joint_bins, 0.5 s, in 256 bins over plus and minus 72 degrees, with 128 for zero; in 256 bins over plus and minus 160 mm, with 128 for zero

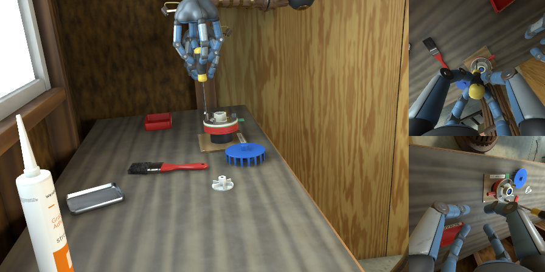R joints 79 68 -83 87 92 -90 -33, 633 -529 1142, 5 42 -91, 77 56 31, 53, tips 0 -36 178, 37 0 179, 0 36 179, -36 0 179. L joints -18 90 -96 53 94 -85 165, 672 -321 1224, -1 -1 -100, 8 -100 1, 33, tips 0 26 177, 27 0 177, 0 -26 177, -27 0 177. Torso joints 564. Base. Camera 863 868 1383, -14 -94 -32, -98 18 -9

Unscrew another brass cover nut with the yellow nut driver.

128 128 128 128 128 128 128 69 128 128 128 128 128 128 128 128 128 128 128 128 128 128 129 127 128 127 81 54 128 132 129 131 128 129 128 126 130 125 128 129 129 128 128 128
